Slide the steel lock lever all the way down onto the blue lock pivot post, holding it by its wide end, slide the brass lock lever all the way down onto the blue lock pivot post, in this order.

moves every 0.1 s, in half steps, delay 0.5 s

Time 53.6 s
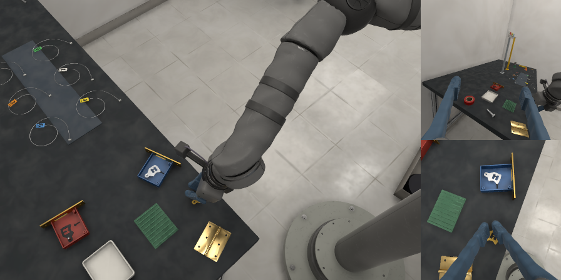C560 R486691323461592510526500597006e559592373 L514629240407507536536501593124e626586164

R449496520499454513500
R449496520496454513500
R449498523496454513500
R451502521496454513500
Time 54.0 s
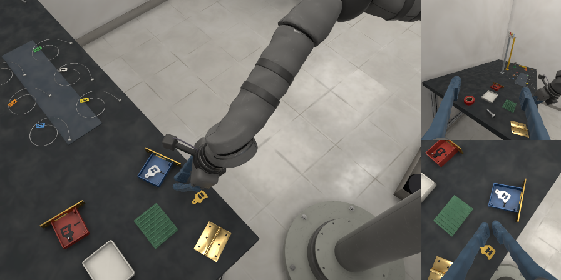C560 R478688327454589500500500600006e559592381 L514629240407507536536501593124e626586164

R449504523494454514500
R452508523494456514500
R453514521493458513500
R460520520494464511500
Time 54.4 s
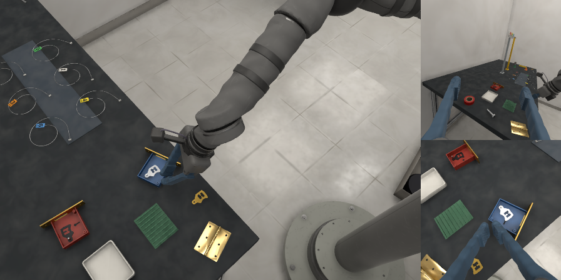C560 R471688329450586488477500597006e559595386 L514629240407507536536501593124e626586164

R473518513496476507500
R487512507
hold
hold
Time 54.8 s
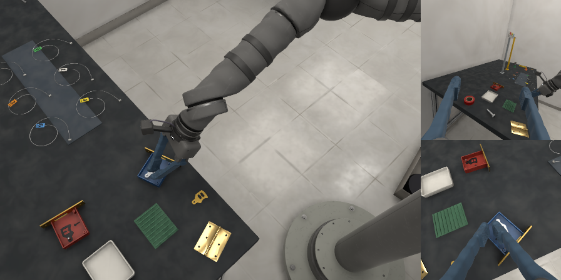C560 R463688333449582473453500588006e561602392 L514629240407507536536501593124e626586164

hold
hold
R501506499500498503500
R501512499500496503500
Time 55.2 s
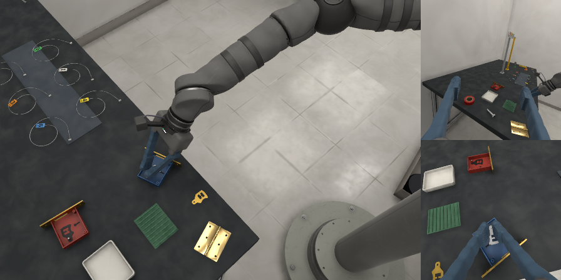C560 R459691335451579464442501581006e562611392 L514629240407507536536501593124e626586164

R503514500
R500514500
R500512500
R500510500
R500510500
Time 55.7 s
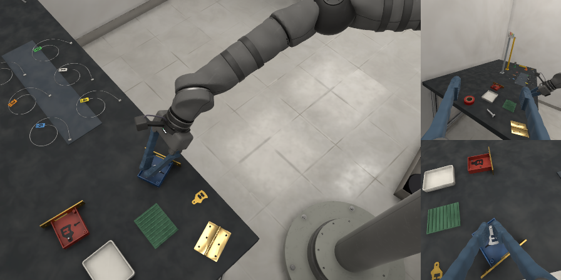C560 R458691335450579464441500581006e562612392 L514629240407507536536501593124e626586164

R500510500
R497512503
R497514506
hold
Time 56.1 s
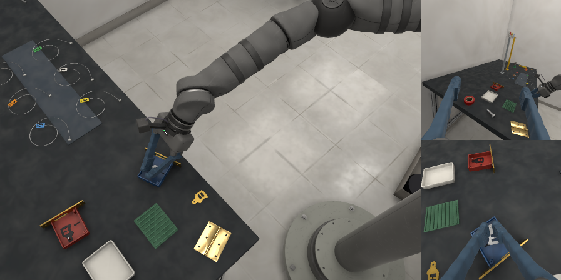C560 R459694335450579463440500580006e562614391 L514629240407507536536501593124e626586164

hold
R503514500
R506514494
R507514493
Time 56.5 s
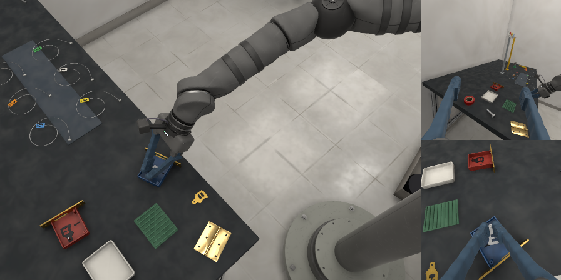C560 R459694335450578463440500580006e563614391 L514629240407507536536501593124e626586164

R506514494
R503514500
R499514504
R500514503
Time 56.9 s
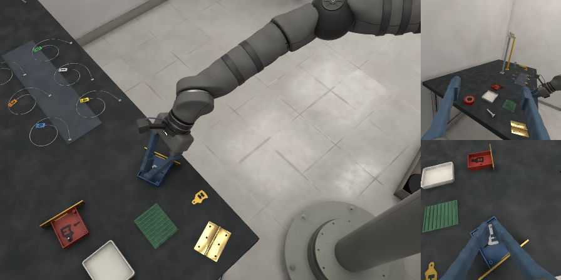C560 R458694335450578463440500580006e563615391 L514629240407507536536501593124e626586164

R503514500
hold
hold
hold
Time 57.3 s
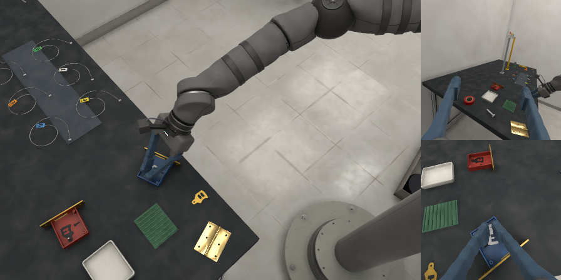C560 R458694335450578463440499580006e563614391 L514629240407507536536501593124e626586164

hold
R500514503
R499514504
hold
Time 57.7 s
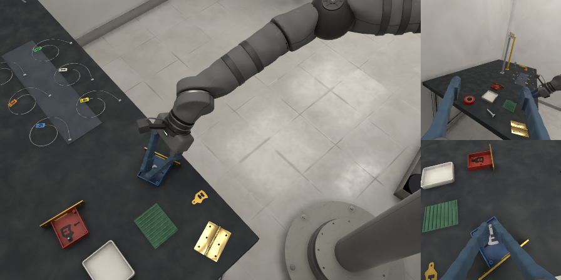C560 R458694335450578463440500580006e563614391 L514629240407507536536501593124e626586164

hold
R503514500
R506514494
R507514493
R506514494
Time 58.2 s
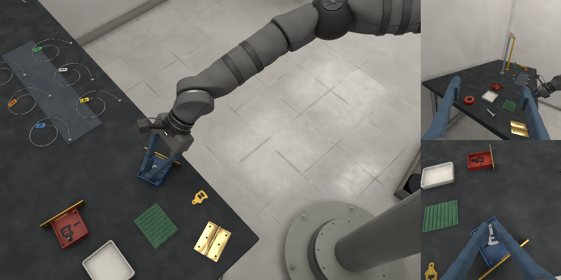C560 R458694335450578463440500580006e563615391 L514629240407507536536501593124e626586164

R503514500
R500514503
hold
R503514500
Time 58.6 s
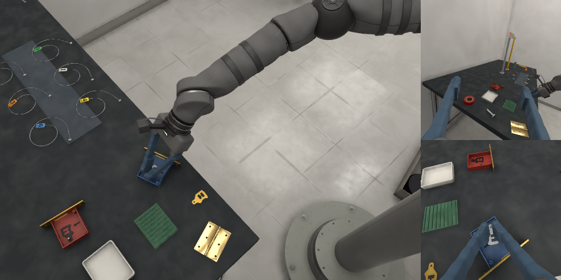C560 R458694335450578463440499580006e563614391 L514629240407507536536501593124e626586164

hold
hold
hold
R503516500501514499500
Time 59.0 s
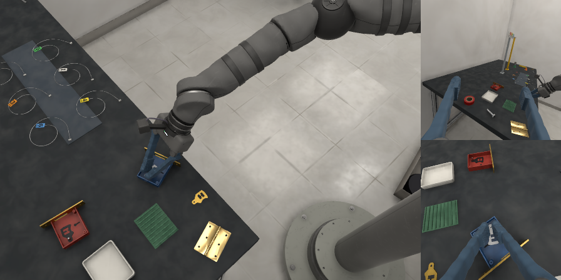C560 R458694335450578463440500580006e563615391 L514629240407507536536501593124e626586164

R501516499501526499500
R503518497500538497500
R503518497499538499500
R504518496499528499500
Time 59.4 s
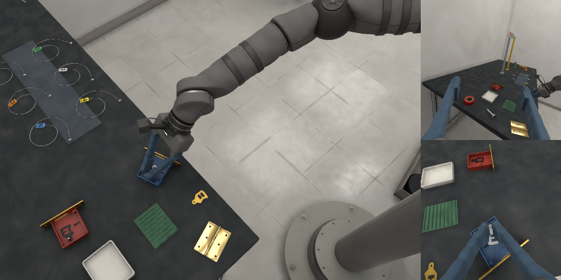C560 R458694335450578463440500580006e563615391 L514629240407507536536501593124e626586164

R504518496499514499500
R504518496500492497500
R504518496500472497500
R506518497500458497500
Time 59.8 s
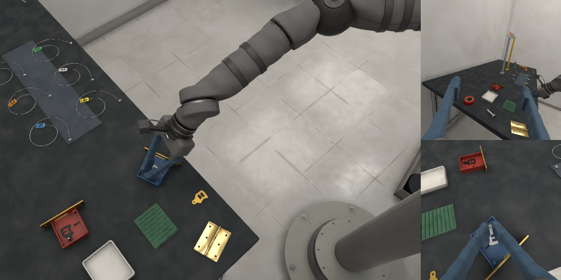C560 R458694335444578473455499589006e561610390 L514629240407507536536501593124e626586164

R504518499499454499500
R503518500500452500500
R501518501500454500500
R503518503500466500500
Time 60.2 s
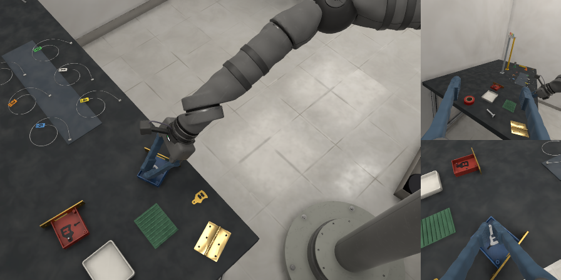C560 R458694335444578474457499590005e561609390 L514629240407507536536501593124e626586164

R501518504500482500500
R501516504500508500500
R500516503503526500500
R503514503500530500500
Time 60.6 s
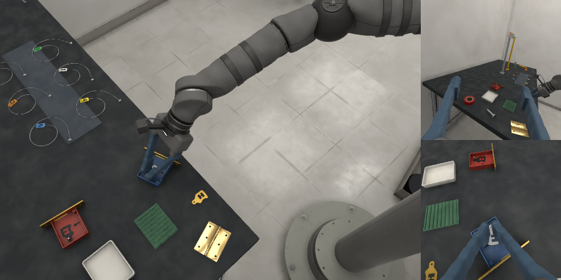C560 R458694335453579460436500577006e562615390 L514629240407507536536501593124e626586164

R504514501500522500500
R506514500499512499500
hold
hold
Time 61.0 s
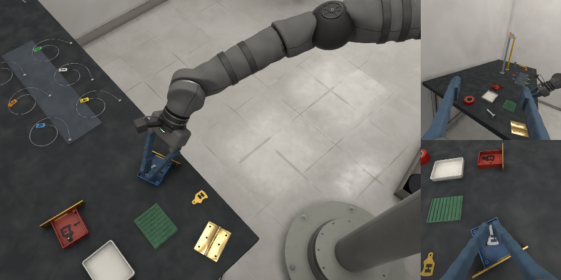C560 R458694335456578457430500572006e563618387 L514629240407507536536501593124e626586164

hold
hold
R503504500500500500500
R501494499
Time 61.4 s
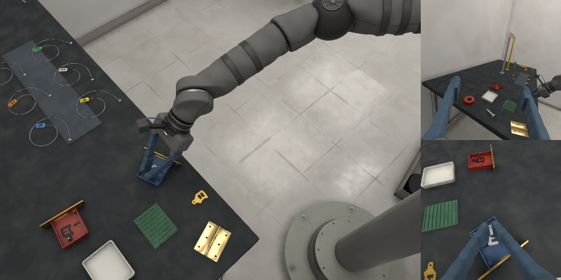C560 R458694335450578462440500580006e563614391 L514629240407507536536501593124e626586164

R500478500
R501460499500500500503
R516448487501500499500
R537450472504498493500
R562464452508498489500e493426510
R583482439511498486500e490426496
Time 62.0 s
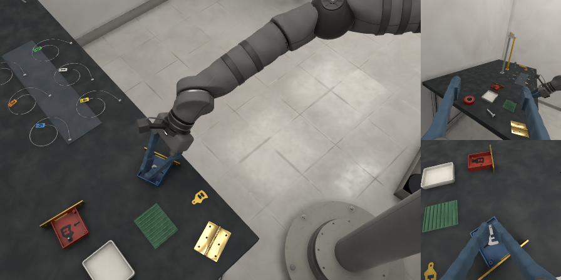C560 R458694335450578462440500580006e562614392 L514629240407507536536501593124e626586164

R596502429511498483500e490434482
R597514428511498483500e491450472
R589526436511498483500
R575534445511498486500
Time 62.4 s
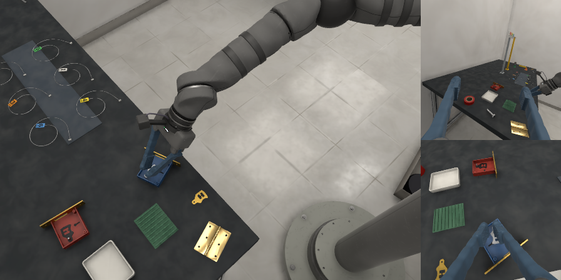C560 R462686332451579463439500580009e562605395 L514629240407507536536501593124e626586164

R554540460
R537540472504500493500
R523530486
hold
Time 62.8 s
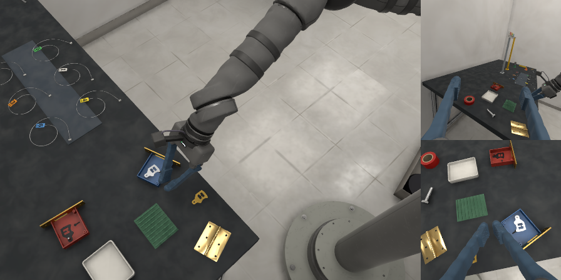C560 R475685322457584467439500579009e561597393 L514629240407507536536501593124e626586164

R503504497
hold
hold
hold
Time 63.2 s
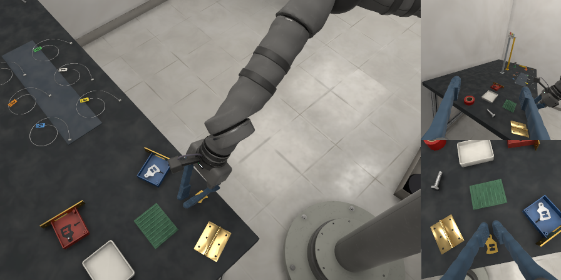C560 R485692314463589472438500579009e560596387 L514629240407507536536501593124e626586164

R499506501501498499500
R499512501
R500518503501498499500
R501518501
R504512504
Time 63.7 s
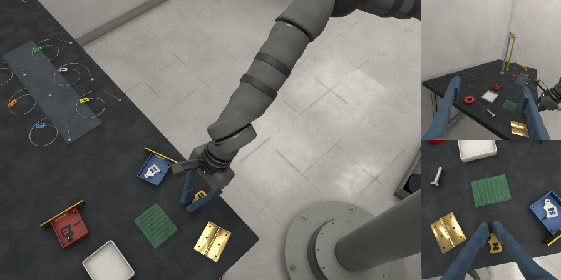C560 R486693314464589472438500579009e559596387 L514629240407507536536501593124e626586164

R507506507
R511504511
R513504513
R516504513501498499500
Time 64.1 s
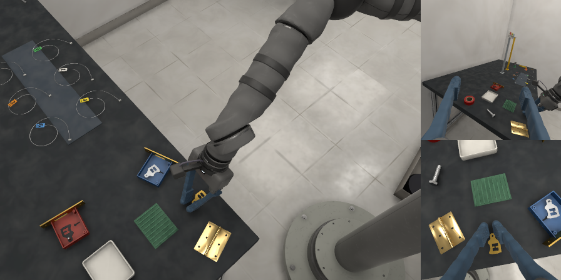C560 R486695314465589472438500578009e559598386 L514629240407507536536501593124e626586164

R518504513501496499500
R523504517501494499500
R527504518501494499500
R526504520501494499500
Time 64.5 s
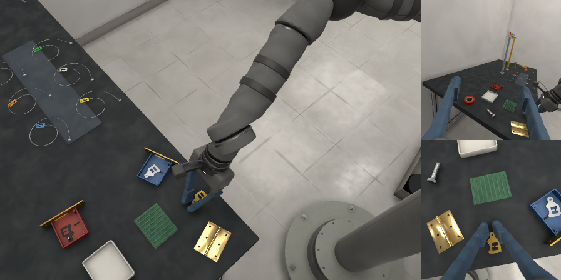C560 R487696315464589472438500578009e560598387 L514629240407507536536501593124e626586164

R523504517
R516506513
hold
hold
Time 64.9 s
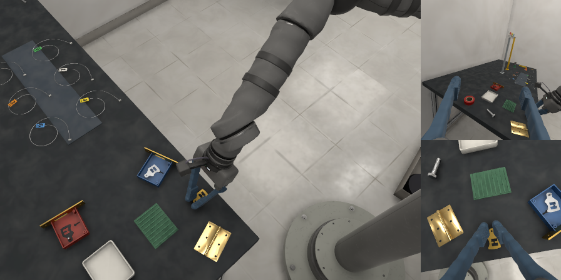C560 R490696317465589471436500577009e560596392 L514629240407507536536501593124e626586164

hold
hold
R507506504499498499500
R511506508
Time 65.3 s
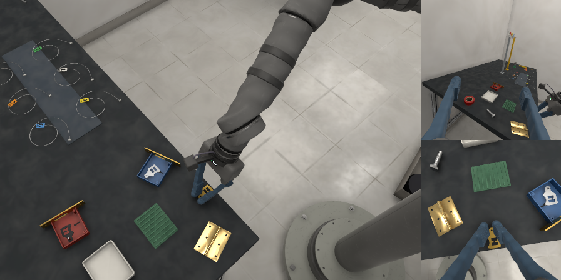C560 R493696319465589471434500575009e561595394 L514629240407507536536501593124e626586164

R516506513
R516506513
R514506511
R513506510
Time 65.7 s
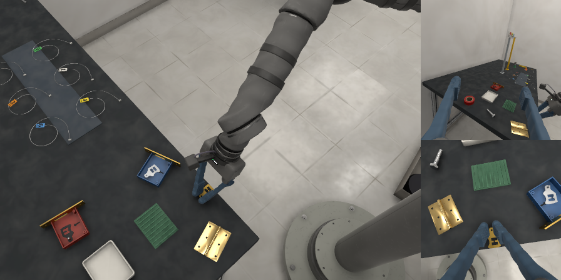C560 R493696320466589470434500575008e561595395 L514629240407507536536501593124e626586164

hold
hold
R501504501
R499502499
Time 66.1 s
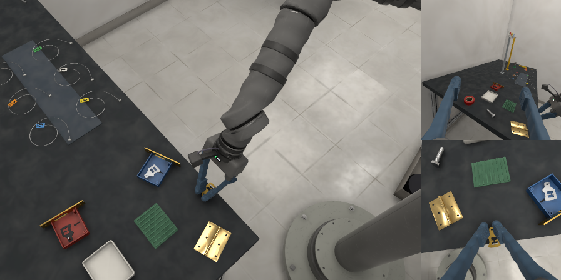C560 R495696321466589470434500575008e561594397 L514629240407507536536501593124e626586164

R499496499
R494488500
R473472507499500504500
R446460517496500507500
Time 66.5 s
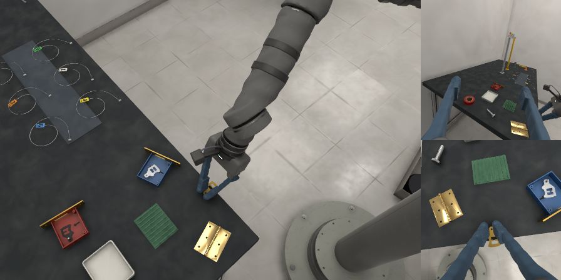C560 R496696322466589470433500575008e562594398 L514629240407507536536501593124e626586164

R417458530493500510500
R395466537489500511500
R383478541487500513500
R377488544489500514500
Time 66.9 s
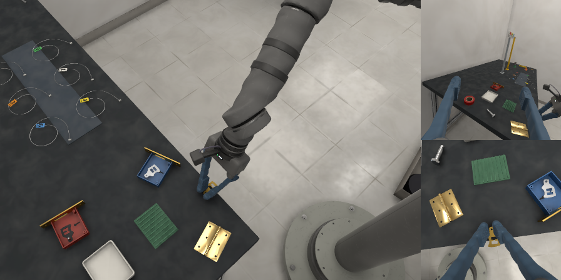C560 R496695322467589470434500575009e562594398 L514629240407507536536501593124e626586164

R384496543489500514500
R398504537490500513500
R421516529492502511500
R442524521494502509500
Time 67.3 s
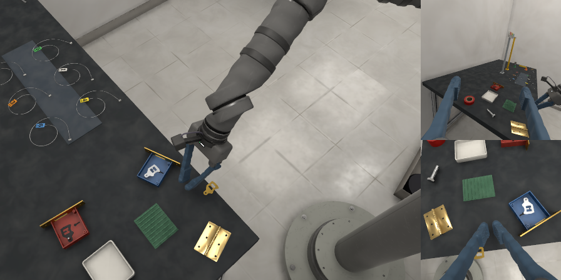C560 R482688327462586466433500575009e562595400 L514629240407507536536501593124e626586164

R466522511
hold
hold
hold
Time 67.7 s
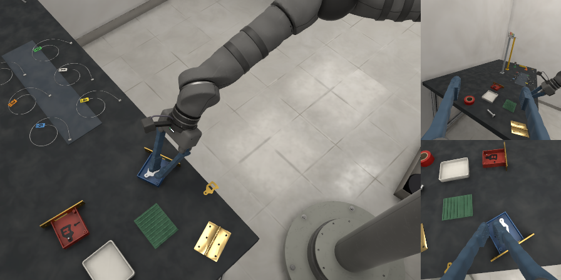C560 R464688333457581461433501574009e562606396 L514629240407507536536501593124e626586164

hold
hold
R500506500501500507500
R500512500503500514500
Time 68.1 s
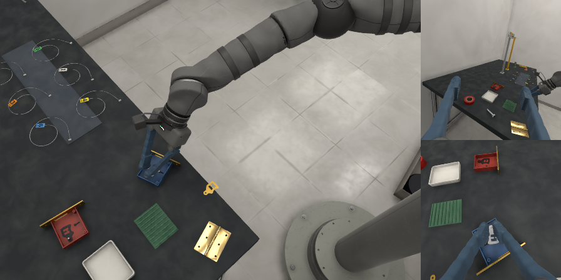C560 R458691335455579459434500575009e562613390 L514629240407507536536501593124e626586164

R500514500507500518500
R501512499511500517500
R503512497510500513500
R501512499
R500514500
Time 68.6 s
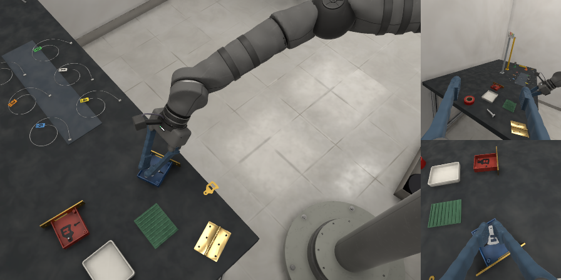C560 R458691335453579460434498575009e562613391 L514629240407507536536501593124e626586164

R500516500
hold
R500516503500500497500
R500516503491500492500
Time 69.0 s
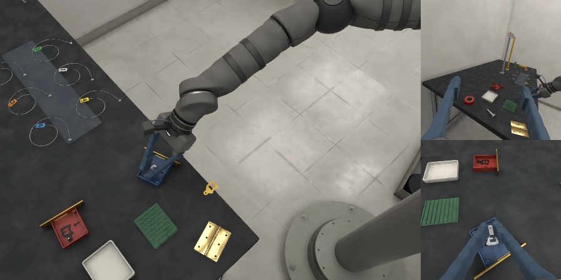C560 R458693335446576464434489574009e562612393 L514629240407507536536501593124e626586164

R500516503484500484500
R500516503476500479500
R500514503474500477500
R500514500480500483500
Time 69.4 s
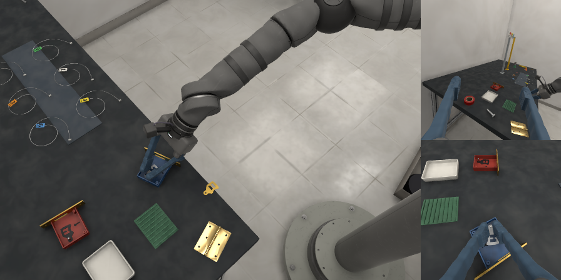C560 R458694335445576464434488574008e562612393 L514629240407507536536501593124e626586164

hold
R501516499506500503500
R501516499517502514500
R503514500526500520500
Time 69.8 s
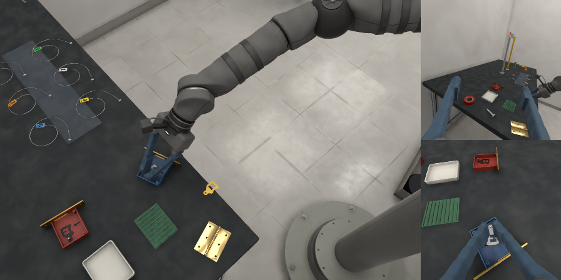C560 R458694335452576457434500575008e563617390 L514629240407507536536501593124e626586164

R503514500526500523500
R504514499518498516500
R503514500509500506500
R503516500494500492500
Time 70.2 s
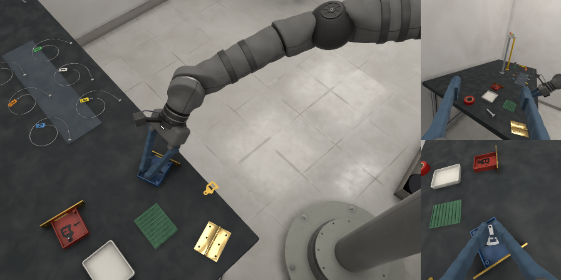C560 R458694335455576454434506575008e563617390 L514629240407507536536501593124e626586164

R503516500483500483500
R504516501483500483500
hold
R504514499
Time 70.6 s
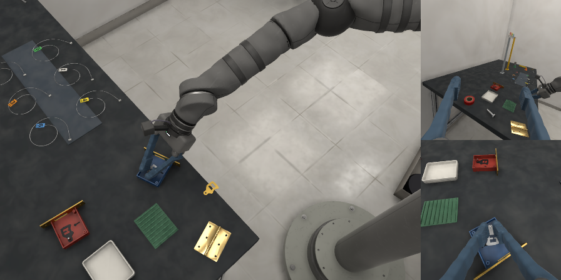C560 R458694335445575464435489575008e562612393 L514629240407507536536501593124e626586164

R504514499499500499500
hold
hold
hold
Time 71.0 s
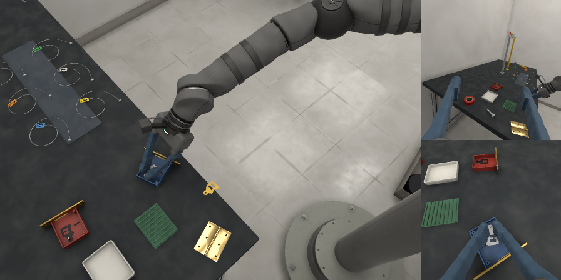C560 R458694335450576459434497575008e563615392 L514629240407507536536501593124e626586164

hold
R501504499
R501494499500500500500
R500478500
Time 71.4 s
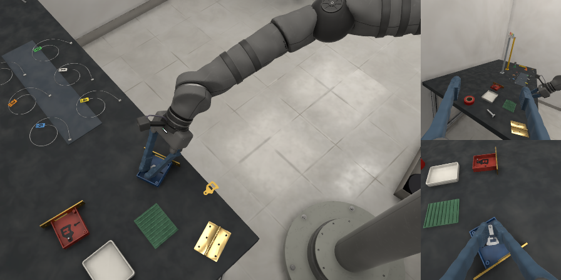C560 R458694335451576457434500575008e563616391 L514629240407507536536501593124e626586164

R503460500499500501526
R518450496
R544452490499500501500
R573462486499500501500e509420574
R598474481497500503500
